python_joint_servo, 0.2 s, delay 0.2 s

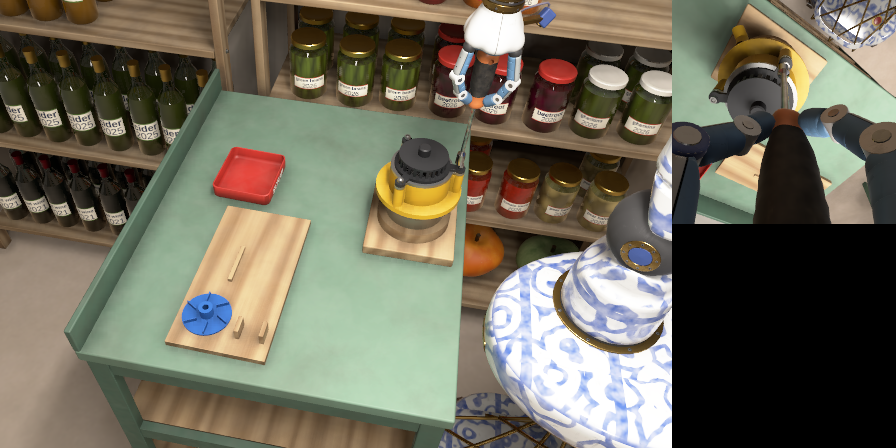R joints 27 -4 -19 113 0 70 -140, 296 -239 321, 3 1 -100, -7 100 1, 19, tips 0 -15 145, 16 10 146, -15 9 147. Torso joints 587. Base. Camera 386 595 879, 10 -67 -73, -98 -18 3
arm.servo_j([0.473, -0.066, -0.323, 1.971, 0.005, 1.220, -2.443])
arm.gripper.move(0.019)
arm.move_thumb(0.000, -0.015, 0.145)
arm.move_index(0.016, 0.010, 0.146)
arm.move_middle(-0.015, 0.009, 0.147)
torso.move(0.587)
base.move(0.000, 0.000, 0.000)

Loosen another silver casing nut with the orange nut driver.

arm.servo_j([0.494, -0.080, -0.297, 1.965, -0.002, 1.227, -1.800])
arm.gripper.move(0.004)
arm.move_thumb(0.002, -0.004, 0.140)
arm.move_index(-0.010, 0.001, 0.131)
arm.move_middle(0.010, 0.001, 0.132)
